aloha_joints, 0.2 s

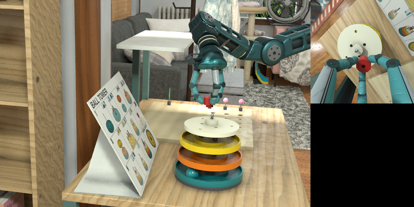R joints -32 66 52 52 -102 116, 519 403 237, -9 17 -98, 41 -89 -19, 28, tips 0 -19 151, 22 13 152, -19 11 151. Torso joints 615. Base. Camera 431 1729 585, 18 -95 -27, -98 -20 3
[-0.552, 1.143, 0.907, 0.913, -1.789, 2.024, 0.19, 0.000, -0.019, 0.151, 0.022, 0.013, 0.152, -0.019, 0.011, 0.151, 0.615, 0.000, 0.000, 0.000]

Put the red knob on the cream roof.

[-0.594, 1.197, 0.778, 0.911, -1.757, 1.929, 0.09, 0.000, -0.008, 0.147, 0.002, 0.002, 0.141, -0.001, 0.005, 0.143, 0.615, 0.000, 0.000, 0.000]
